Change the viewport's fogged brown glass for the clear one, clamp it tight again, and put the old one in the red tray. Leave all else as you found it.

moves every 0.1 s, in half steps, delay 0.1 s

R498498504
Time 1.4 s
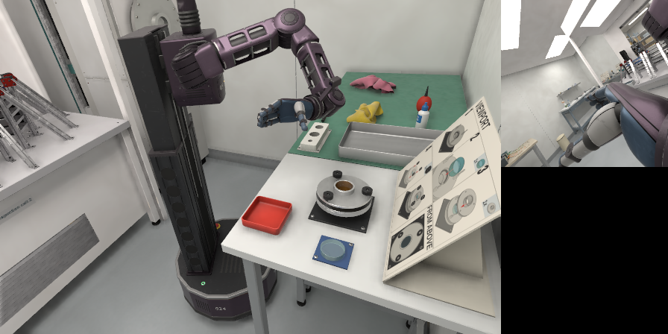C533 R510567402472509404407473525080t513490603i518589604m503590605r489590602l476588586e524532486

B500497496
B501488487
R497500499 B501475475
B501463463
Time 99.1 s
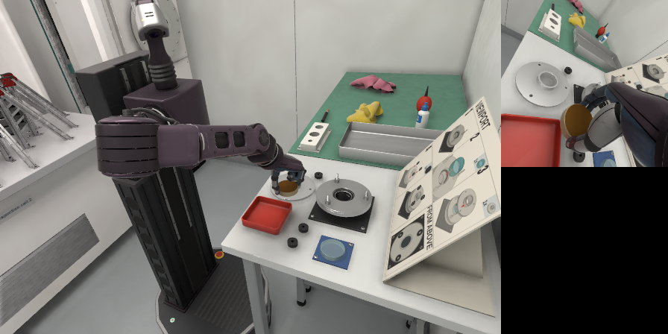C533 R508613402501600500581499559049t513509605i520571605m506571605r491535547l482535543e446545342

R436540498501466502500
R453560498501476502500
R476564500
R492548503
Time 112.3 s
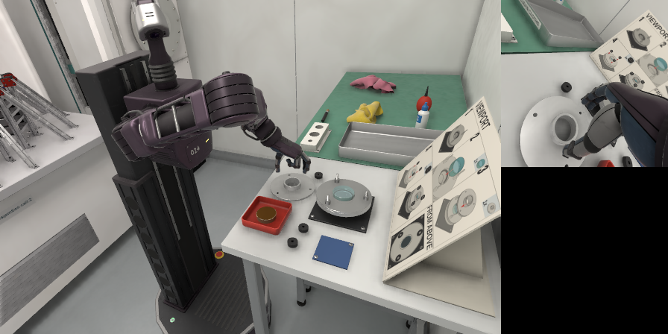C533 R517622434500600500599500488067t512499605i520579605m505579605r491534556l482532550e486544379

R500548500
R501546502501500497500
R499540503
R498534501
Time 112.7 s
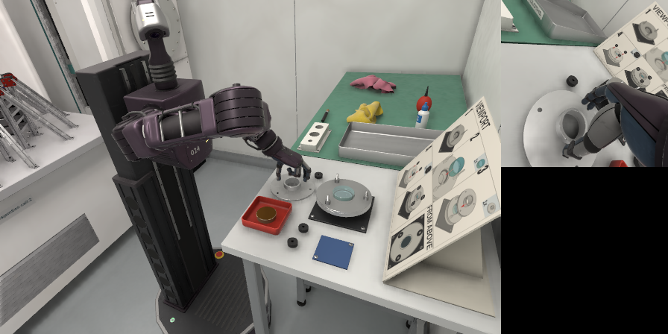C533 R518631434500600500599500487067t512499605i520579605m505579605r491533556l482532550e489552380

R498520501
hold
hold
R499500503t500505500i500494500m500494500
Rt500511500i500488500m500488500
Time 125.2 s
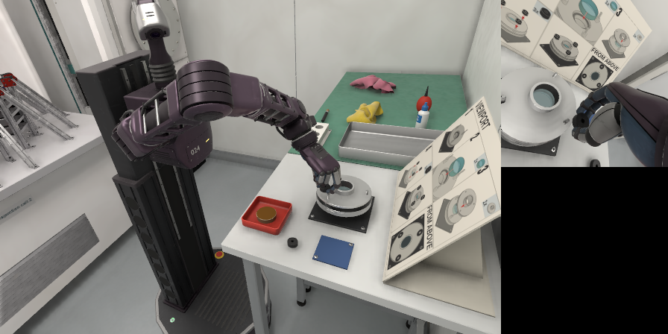C533 R536613398499600500570500429018t511524604i520554605m505556605r491536547l482535543e478537371

Rt502512497i499495499m500494498
hold
R498500501499500498500t502511497
Rt501511497
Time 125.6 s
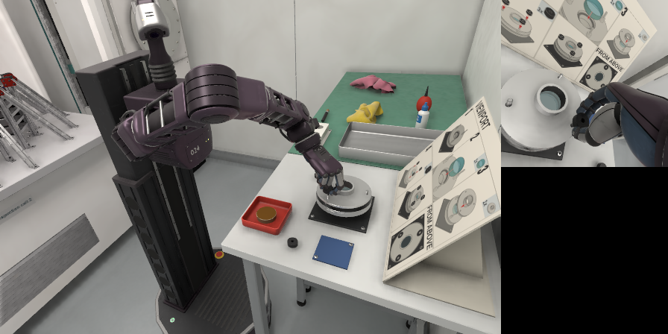C533 R537614399500600500570500429018t512524604i520555605m505556605r491536547l482535543e479538372

hold
hold
R501502502
R501504502
R500506500
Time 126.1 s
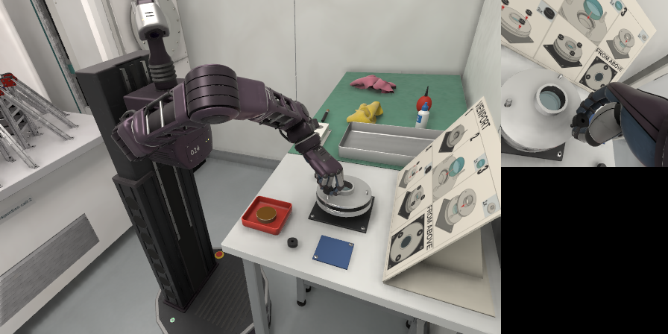C533 R537615398500600500570500429018t512524604i520555605m505556605r491536547l482535543e479538372

R500506500
R498506501
R499506503
R499508503
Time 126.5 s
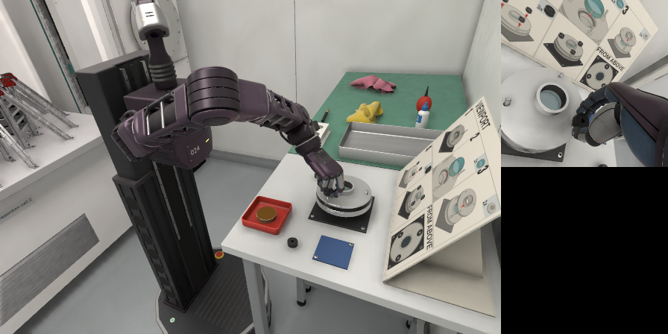C533 R537616398500600500570499429018t512524604i520555605m505556605r491536547l482535543e480539372

R499508503
R499508503
R499506503
hold
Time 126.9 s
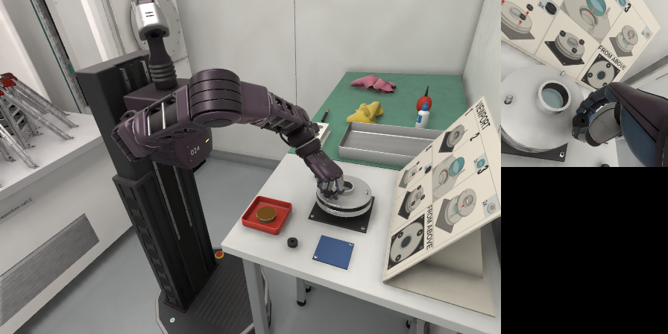C533 R537617398500600500570499429018t512524604i520554605m505556605r491536547l482535543e480540372

Rt502512497i499494498m500493498
Rt502514496i499493498m500492497
R499500503t503516495i499492497
R499500503500508500500t503518494m500490496
R499500503500546500500t503519493i498491497e520500533
R499500503500580500500t502515495i499493498m500492497e533486574
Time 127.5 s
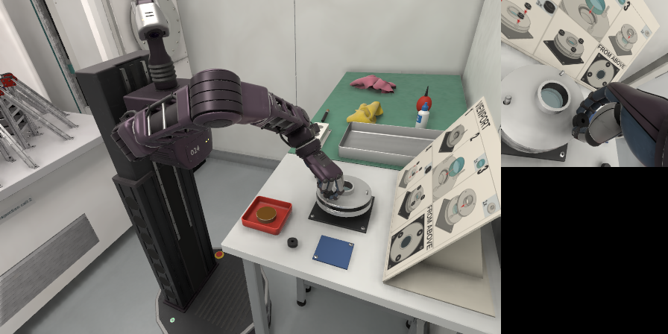C533 R537617398500600500563500423017t512525604i520554605m506555605r491536547l482535543e481540374

R498500504500570500500t501505499i499498500m499497499e528482573
R498500504500536500500t500499500i500501500m499501500
Rt501496500i500503500m500503500
Rt501494500i500505500m500504500
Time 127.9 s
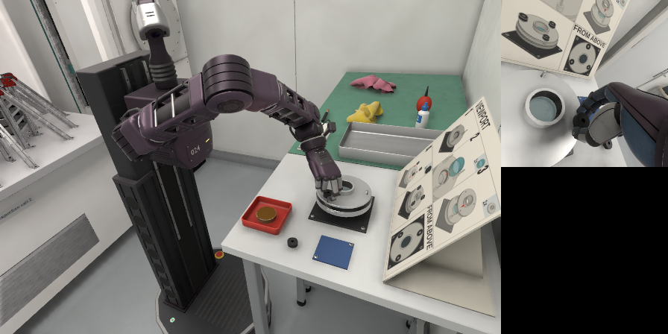C533 R537617398500600500536500407021t512523604i520556605m505558605r491536547l482535543e485538383

Rt500493500i500506500m500505500r500500503l500500501
R499498503t500495500m500503500r500499503l500498504
Rt500498500r500500504l500499504
Rt500494500i500505500m500505500r500500503l500499502
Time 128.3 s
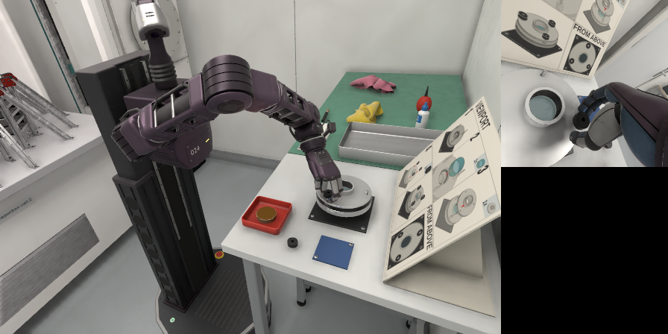C533 R537618398500600500536500407032t512517604i520562605m505562605r491535550l482533546e485538383

R501498502504494502500i500506500m500506500r500500503l500500501
R503496501511490505500m500505500l500500501
R504494499517484508500l500500502
R506494501520482511500r500500502l501500501
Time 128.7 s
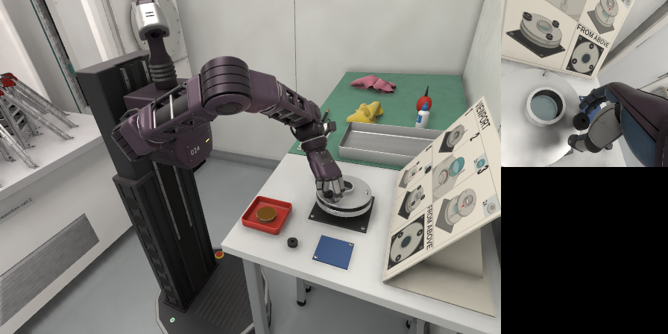C533 R537617398497600506541507409043t512512604i520567605m505568605r491535553l481533548e483538380

R506492501520480511500t501499500l501500501
R506494501518482509500l501500501
R504494502517486508500r500499501
R505496504513490505500l500500501
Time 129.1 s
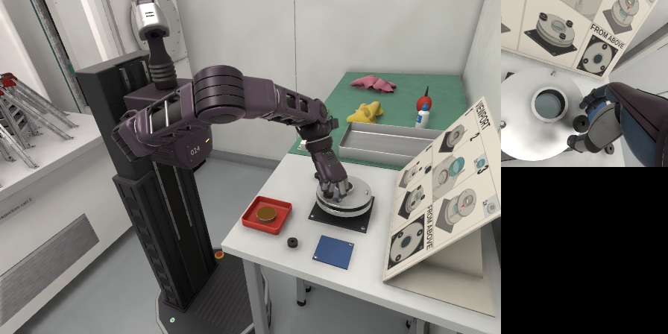C533 R538616398489598517550520416044t513511604i520568605m505568605r491535555l482533549e481540374

R513496508507494503500
R520498518
R505500535
R482500544500500500500
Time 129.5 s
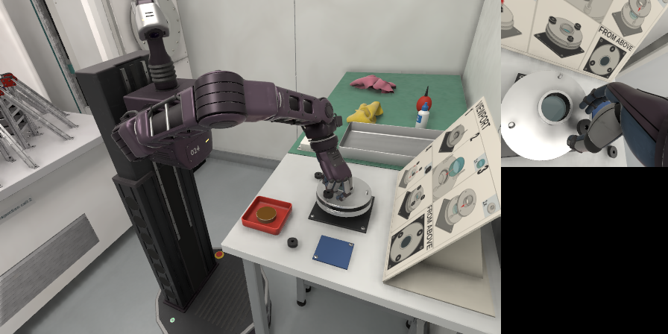C533 R541616401487597520552524418044t513511604i520568605m505568605r491534555l482533550e483541375

R465500519
R458498485
R448500470
R441500470m497492499
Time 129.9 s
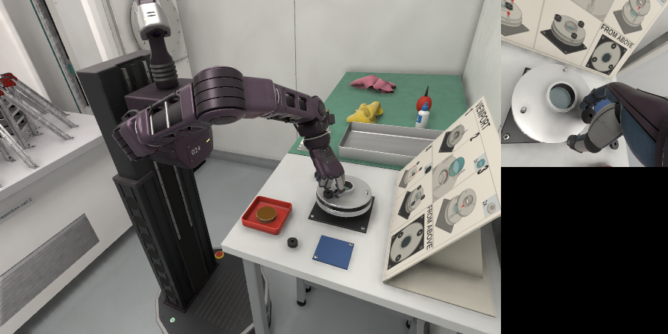C533 R535615401488597520553523419049t513511604i522571605m507575606r491534555l482533550e479539372

R470502470i498496500m497490499
R511500466i497490500m499496499
R556500493i498493500m500500501e523516520
R572500531i500499500
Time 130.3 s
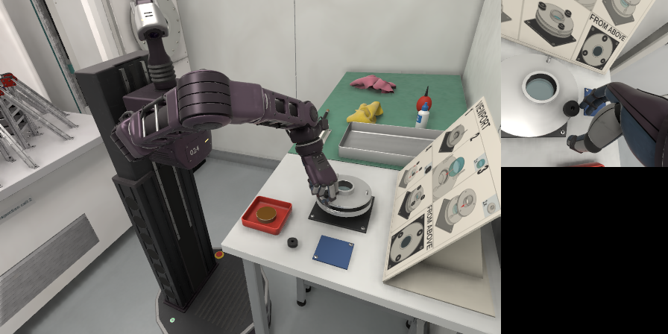C533 R534616396488597521552524418043t513511604i520567605m505566605r491534555l482533550e478540369

R542502558
R498500557m500501500
R466498518i500501500
R457498483
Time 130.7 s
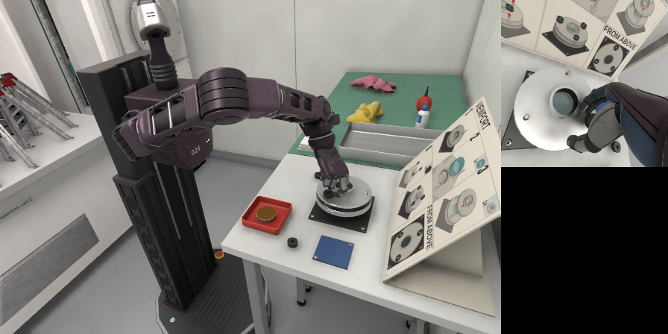C533 R538616405488597520553524418046t513511604i520567605m507572606r491534555l482533550e482540376

R447500468m498496499
R440500473m497491499
R470500470m498490499
R512500468i498490501m500497500
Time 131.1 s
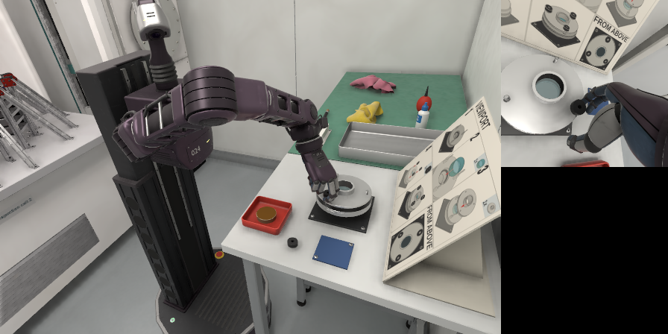C533 R530616398488597520553523418046t513511604i520572605m505567605r491534555l482533550e477538369

R558500492i499493500m500501500
R572502528i500498500
R542500558i500501499
R496500558i500502500e518490536
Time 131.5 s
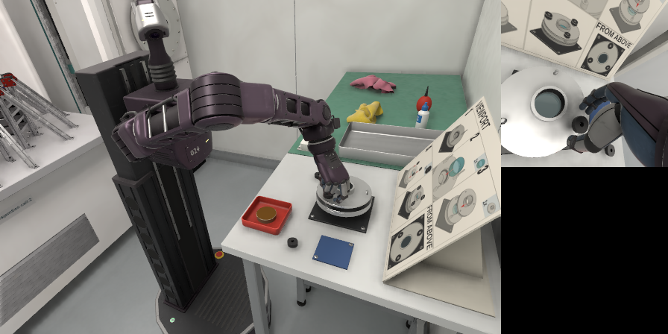C533 R541616401487597521552524418043t513511604i520566605m505568605r491534555l482533550e482542374

R466498521
R457498483
R449500467
R440502473m497491500
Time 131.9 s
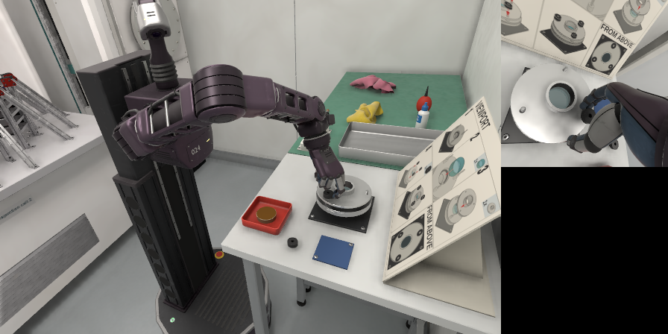C533 R535616401488597520553523419049t513511604i521571605m506574605r491534555l482533550e479538372

R470500470i499496500m498490499
R512500468i498490500m500497500
R556500493i499493500m500501500
R571502529i500499500
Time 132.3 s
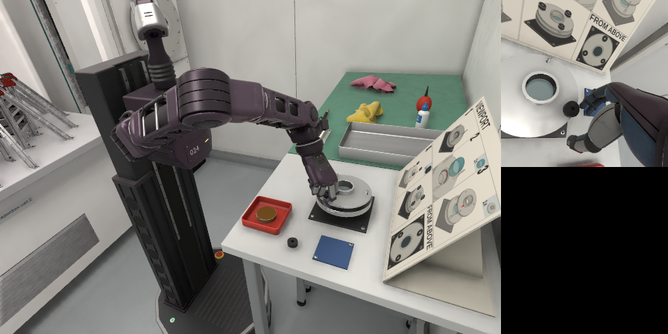C533 R535616396488597521552524418043t513511604i520566605m505566605r491534555l482533550e478539369

R539500558
R498498557
R466498521i500501500
R460498484
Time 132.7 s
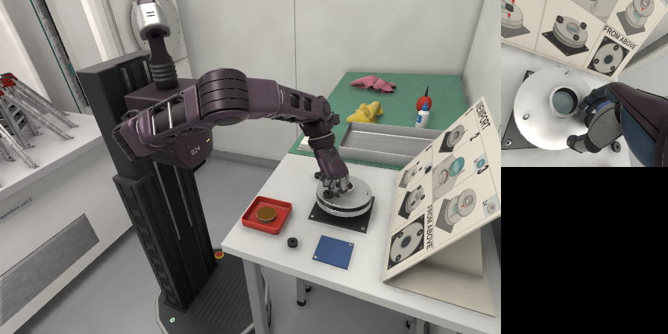C533 R538616404488597520553523418047t513511604i520567605m508573605r491534555l482533550e482540375

R448502470e469480468
R440502473m497491499
R468502471m498490499
R511500466i498490500m500497500
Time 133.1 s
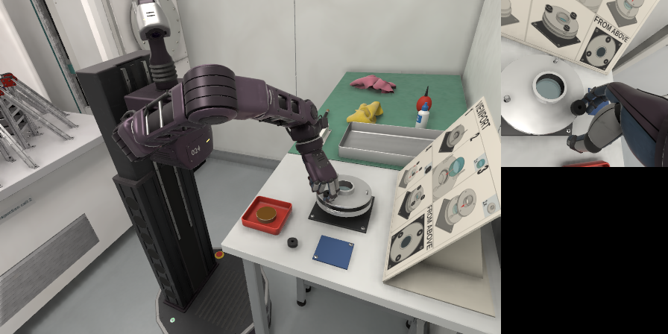C533 R530616399488597520553523418046t513511604i521573605m505567605r491534555l482533550e477537369

R558500492i499492500m500501500
R571500529i500498500
R540500560i500501500
R496498558
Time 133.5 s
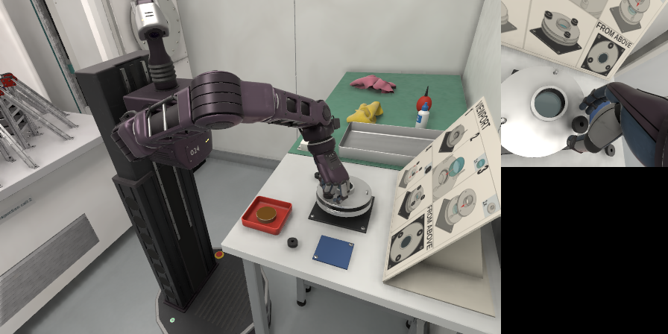C533 R540616401487597520552524418043t513511604i520566605m505567605r491534555l482533550e483541375

R466498521
R459498482
R449502467m499495500
R442502472m497491500
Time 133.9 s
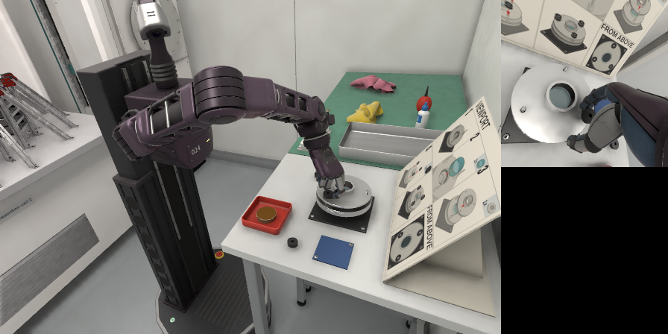C533 R535616401488597520553523419049t513511604i521571605m507574605r491534555l482533550e479539372

R470502470m498490500
R512500468i498490500m499497500e495506489
R556500493i499492500m500501500
R571500529i500498500
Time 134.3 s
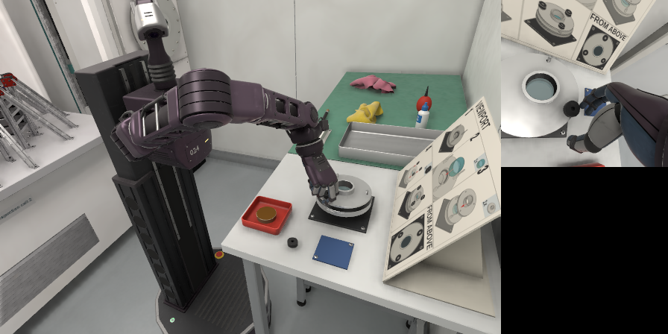C533 R535616396488597521552524418042t513511604i520566605m505566605r491534555l482533550e478539370

R539500558i500501500
R497498556
R466498521
R460498484
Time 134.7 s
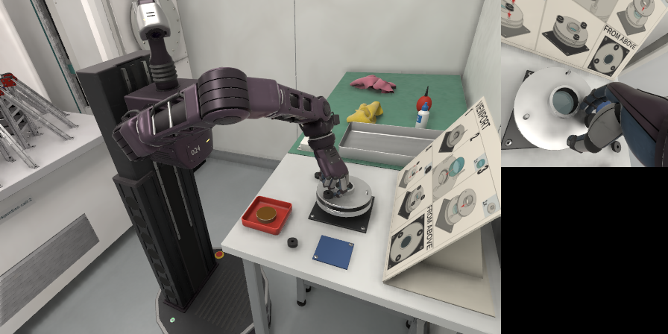C533 R538616405488597520553524418046t513511604i520567605m507572606r491534555l482533550e482540376

R449502467
R441502470m497491499
R467500469m498490499
R504500463i497491501m499497500
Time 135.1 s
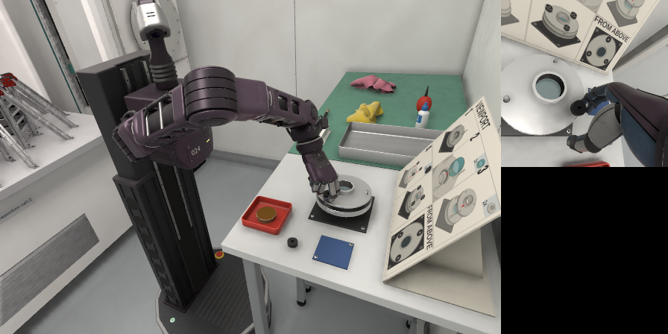C533 R530616398488597520553524418045t513511604i521572605m505567605r491534555l482533550e477538369

R523500470i499493500m500501500
Ri500499500
hold
hold
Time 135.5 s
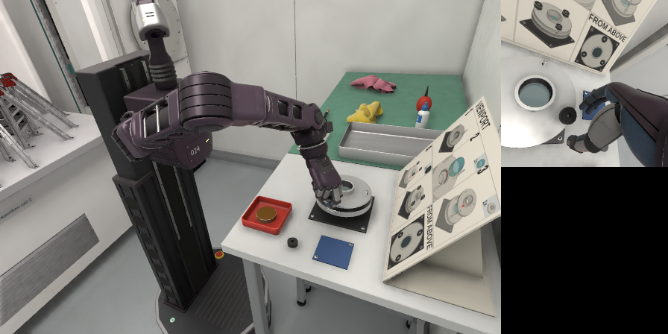C533 R533616394487597521552524418043t513511604i520567605m505567605r491534555l482533550e477539368

hold
hold
R532500526e526504531
R557500548e544512555
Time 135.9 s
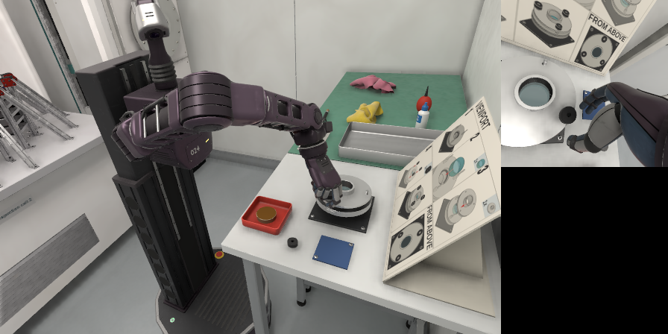C533 R534616395488597520552524418044t513511604i520567605m505568605r491534555l482533550e478539369

R541500564
R498500557
R467498520
R459498482
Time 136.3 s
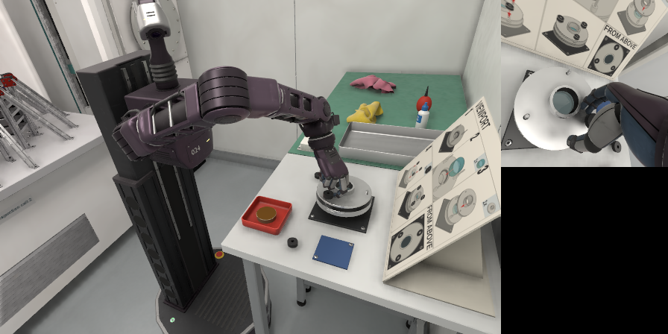C533 R538616405488597520553524418046t513511604i520568605m507571605r491534555l482533550e482540376

R449500467
R440500473m497492500
R468500471m498491500
R512500468i497490500m499497500
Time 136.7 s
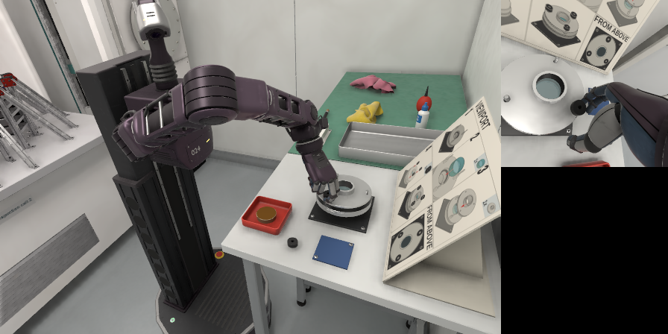C533 R530616399488597520553523418046t513511604i521573605m505567605r491534555l482533550e477537369

R558500492i499492500
R572502528i500498500m500501500
R539502558i500501500m501501500
R496500558
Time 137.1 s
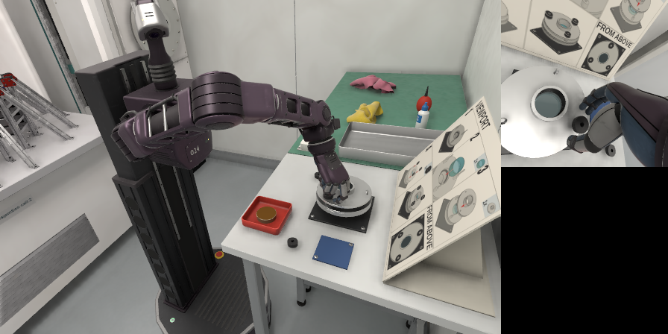C533 R540617401487597520552524418043t513511604i520566605m505567605r491534555l482533550e483542375

R466498521e492482503
R459496482e477480480
R449500467
R441500470m497492499
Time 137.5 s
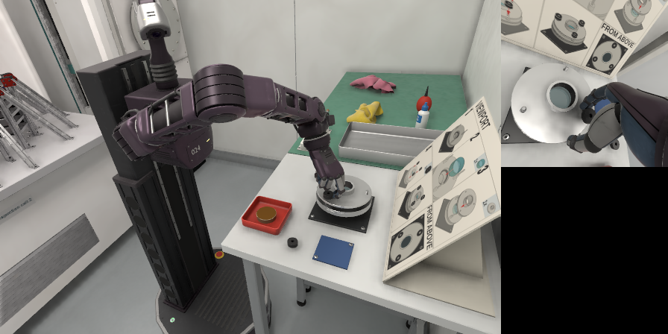C533 R535616401488597520553523419049t513511604i521571605m507575606r491534555l482533550e480538373

R467500469m497490499
R512500468i498491501m499497500
R556502493i499494500m499500500
R572502531i500499500m500502500
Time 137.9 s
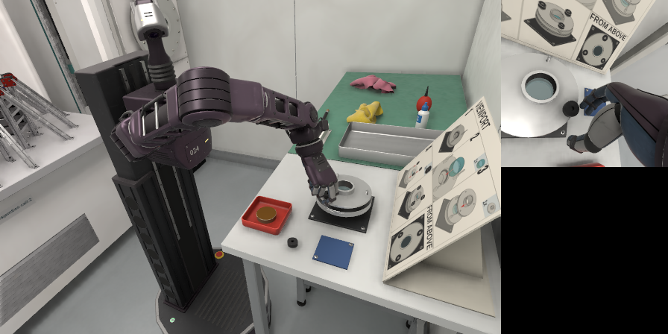C533 R534616396488597521552524418043t513511604i520567606m505566605r491534555l482533550e478539370

R540500560
R498498557
R466498521
R459498482
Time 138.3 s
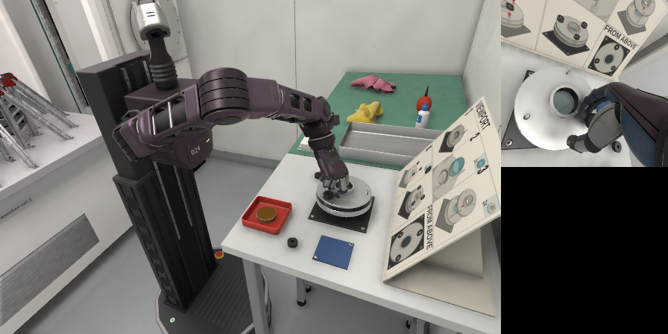C533 R538616405488597520553524418046t513511604i520568605m507571605r491534555l482533550e482540376

R449500467m499496500e468480466
R441502470m497492500
R467500469m498490500
R512500468i498491500m499497500
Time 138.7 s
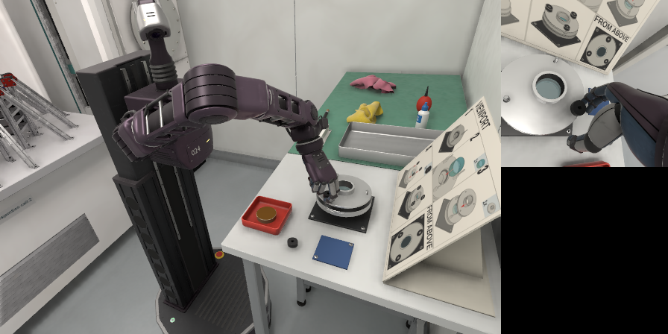C533 R530616398488597520553523418046t513511604i520572605m505567605r491534555l482533550e477537370

R556500493i499493500
R572502531i500499500m500502500
R539500558
R497500556
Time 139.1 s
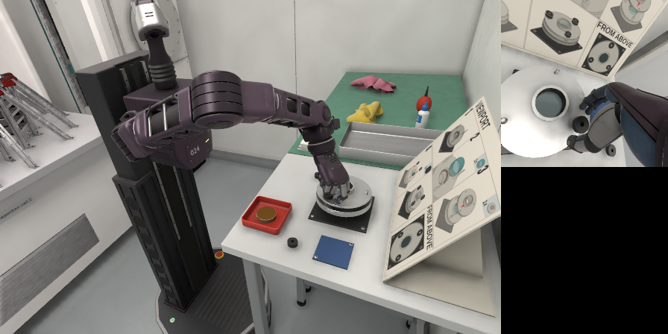C533 R541617401487597520552524418043t513511604i520567605m505567605r491534555l482533550e483541375

R466498521
R458498485
R447500468
R441502470m497491499e466480468
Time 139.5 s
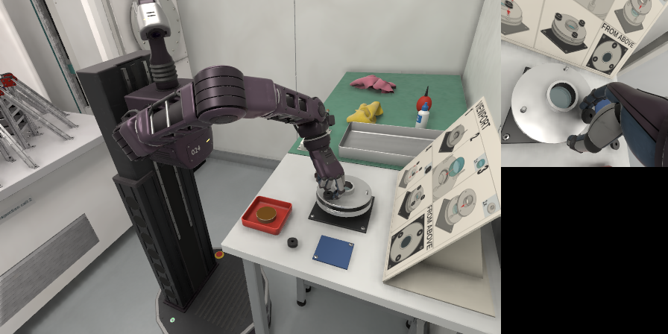C533 R535616401488597520553523419049t513511604i521571605m507575606r491534555l482533550e480539372

R469502468m498490499
R511500466i497490500m500496499
R556500493m500500501
R571502529i500499500
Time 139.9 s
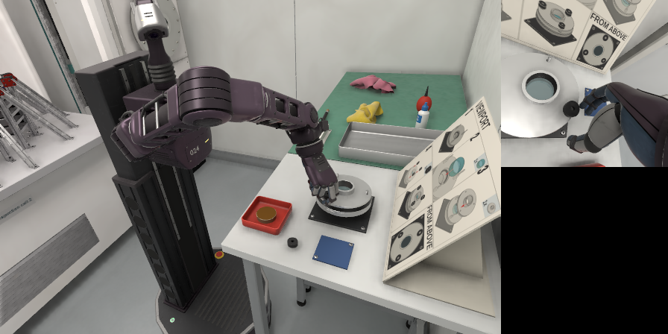C533 R534617396488597521552524418042t513511604i520567605m505566605r491534555l482533550e478539370

R540500560m500502500
R495498557
R466498521i500501500
R459498482
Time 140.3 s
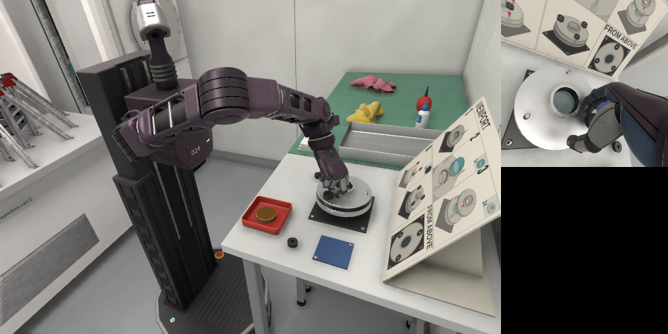C533 R538616405488597520553524418046t513511604i520567605m507572605r491534555l482533550e482540376

R449500467m498495500
R442500472m497491500
R468500471m498490500e479492476
R511500466i498490500m500497500e497506488
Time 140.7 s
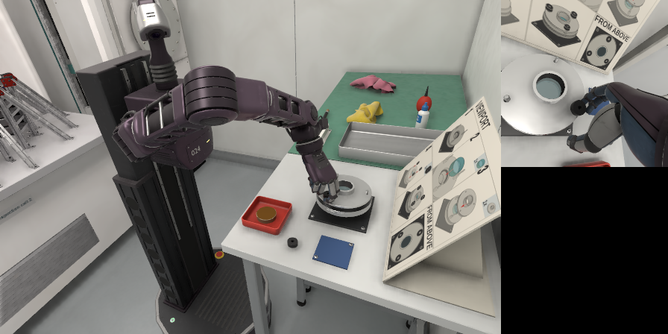C533 R530616398488597520553524418046t513511604i521573605m505567605r491534555l482533550e477537370

R556500493i499493500m500501500e524518518
R571502529i500498500
R542502558i500501500
R498500557
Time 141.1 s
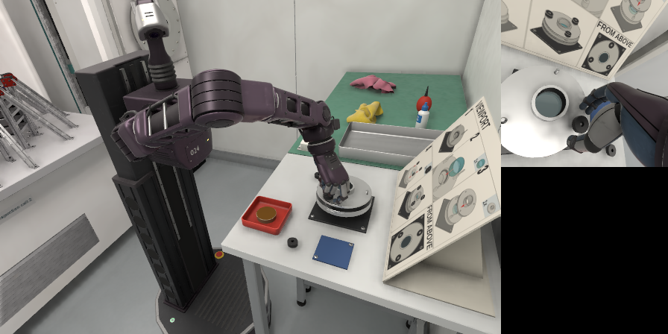C533 R540617401487597520552524418043t513511604i520566605m505567605r491534555l482533550e483541375

R466498521
R457496483
R449500467
R442502472m497492499
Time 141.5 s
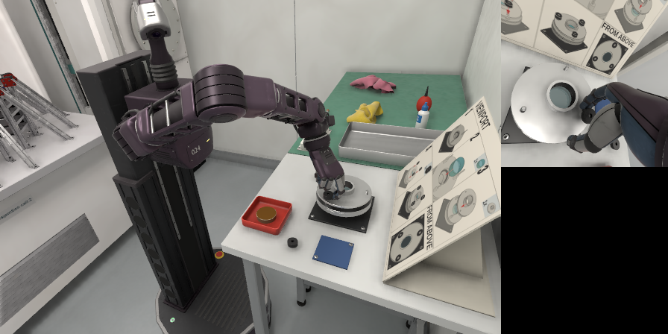C533 R535617401488597520553523419049t513511604i521571605m507575606r491534555l482533550e480538373

R467500469m498490499
R511500466i498490501m499496500
R556500493i499493500m500500501
R572502531i500498500m500502500
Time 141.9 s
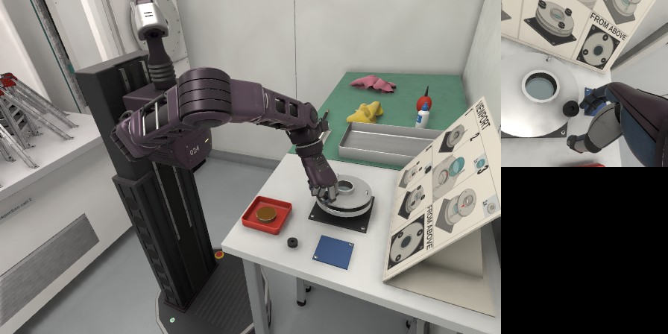C533 R534617396488597521552524418043t513511604i520567606m505566605r491534555l482533550e478539369

R540500560i500501500e539508553
R498500557e516490538
R467498520
R459498482
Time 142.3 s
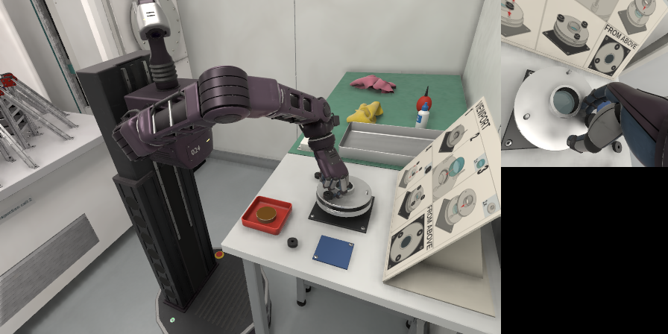C533 R538617405488597520553524418046t513511604i520568605m506572605r491534555l482533550e483539377

R449500467m499496500
R440500473m497492500
R468500471m498491500
R506500462i497490500m499496500
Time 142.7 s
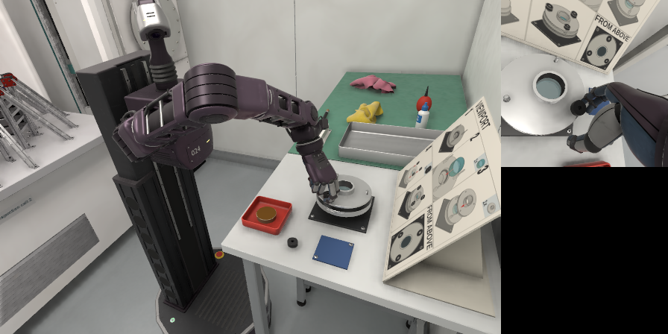C533 R530617399488597520553524418046t513511604i521573605m505567605r491534555l482533550e477537370

R524500467i499492500m501500500
Ri500498500m501502500
Ri500501500
Rm500501500
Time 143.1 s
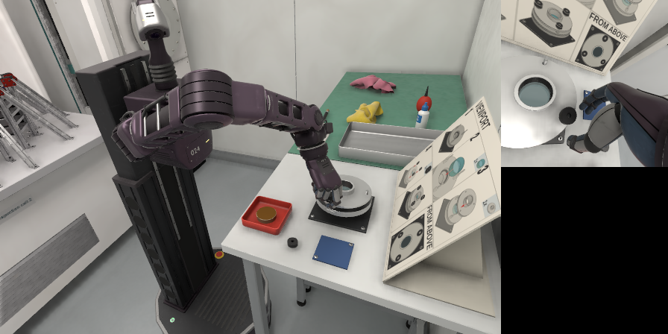C533 R533617394487597521552524418043t513511604i520566605m506568605r491534555l482533550e477539368

Ri500501500
hold
R504500507
R532500526
R555500549
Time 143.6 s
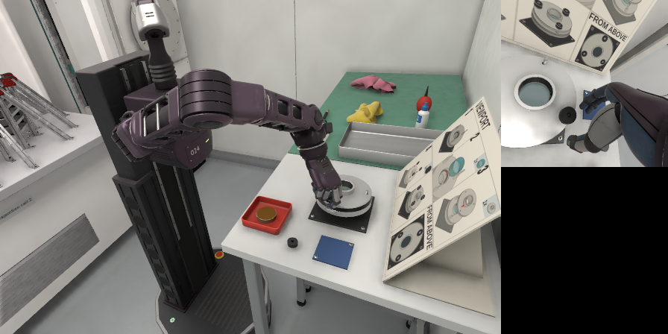C533 R534617395487597520552524418044t513511604i520567605m506568605r491534555l482533550e478539370

R537500562
R498500557
R467498520
R458498485
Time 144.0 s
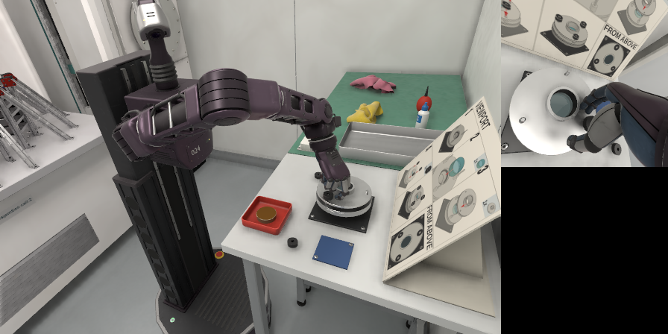C533 R539617405487597520552524418044t513511604i520568605m506569605r491534555l482533550e483540376

R449500467e468480466
R441500470m497492499
R466500468m497489499
R502502460499500503500t500501500i496497500m499499499
